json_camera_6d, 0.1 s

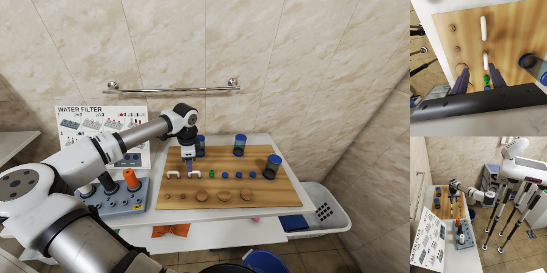R -64 109 629, -1 78 62, -14 -61 78, 44. Base. Head 20 39. Camera 1428, 0 -78 -63
{"arm": {"position": [-0.064, 0.109, 0.629], "rotation": [-0.990, 0.083, -0.118, -0.144, -0.615, 0.776], "gripper": 0.044}, "base": [0.000, 0.000, 0.000], "head": [0.351, 0.682]}

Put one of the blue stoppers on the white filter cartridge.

{"arm": {"position": [-0.010, 0.116, 0.646], "rotation": [-0.990, 0.086, -0.113, -0.142, -0.615, 0.776], "gripper": 0.044}, "base": [0.000, 0.000, 0.000], "head": [0.351, 0.682]}
